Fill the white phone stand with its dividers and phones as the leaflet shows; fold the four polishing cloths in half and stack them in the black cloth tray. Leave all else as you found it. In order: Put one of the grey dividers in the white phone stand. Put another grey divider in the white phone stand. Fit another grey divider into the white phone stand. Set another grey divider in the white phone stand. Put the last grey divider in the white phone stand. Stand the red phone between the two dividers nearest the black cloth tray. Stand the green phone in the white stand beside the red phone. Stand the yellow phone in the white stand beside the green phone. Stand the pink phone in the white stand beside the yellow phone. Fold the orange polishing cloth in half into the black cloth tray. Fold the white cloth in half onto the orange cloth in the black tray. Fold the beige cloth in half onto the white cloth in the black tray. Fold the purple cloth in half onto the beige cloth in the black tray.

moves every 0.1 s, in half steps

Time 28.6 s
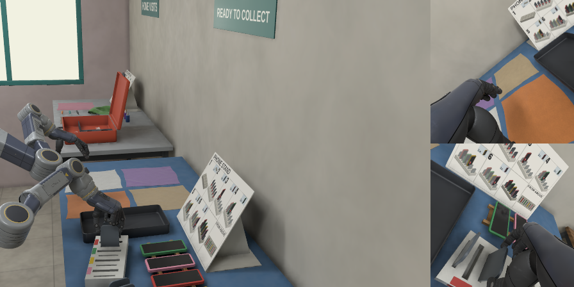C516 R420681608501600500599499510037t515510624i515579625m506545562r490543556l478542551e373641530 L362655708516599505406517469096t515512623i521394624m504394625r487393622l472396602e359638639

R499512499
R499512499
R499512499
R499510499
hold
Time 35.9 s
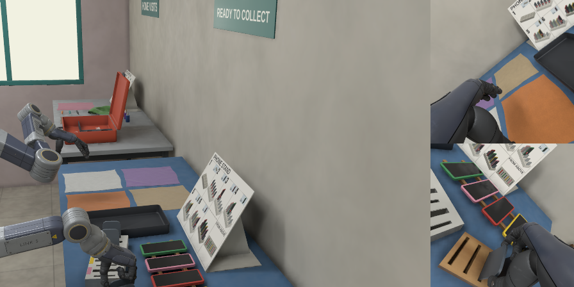C516 R441684534500600500584500554035t515512624i515582625m506544569r490540561l479540555e351643485 L362655708516599505406517469096t515512623i521394624m504394625r487393622l472396602e359638639

Rm500500497r500500497l500500498
hold
Rm500500497r500501497l500501498
R499490501
R499480501m500500497l500501498
R497470500
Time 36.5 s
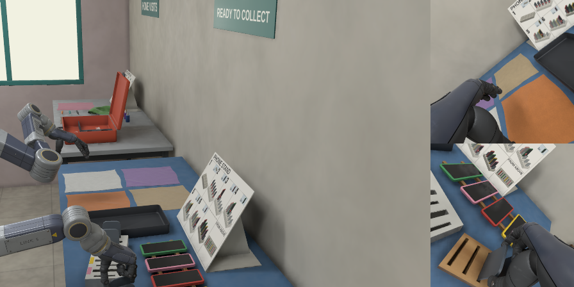C516 R441682534500600500585500553035t515512624i515582625m506544565r490541557l479541552e351643485 L363655708516599505406517469096t515512623i521394624m504394625r487393622l472396602e359638639

R497460500m500501498r500501499l500501499
R497450503
R495448513500502500500
R486462538499508501500r499501499
R479478560500514500500e515490508
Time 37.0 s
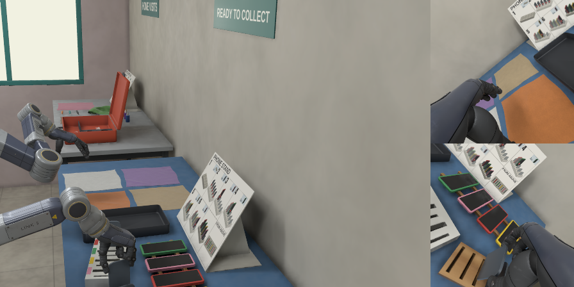C516 R440670538500600500586500551036t515512624i515582625m506545562r490542556l478542551e354638484 L362655708516599505406517469096t515512623i521394624m504394625r487393622l472396602e359638639

R475490574500516500500
R474496575500516500500
R472500577500516500500
R472500577500518500500
R472500577500518500500e531498537
